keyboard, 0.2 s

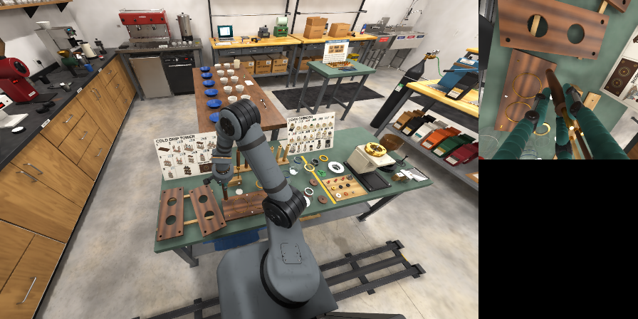R -84 743 500, -5 98 21, -97 -9 21, 28. Base. Camera 947, 0 73 68, 100 0 0

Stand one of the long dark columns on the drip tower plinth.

> d2 f9 s2 x12
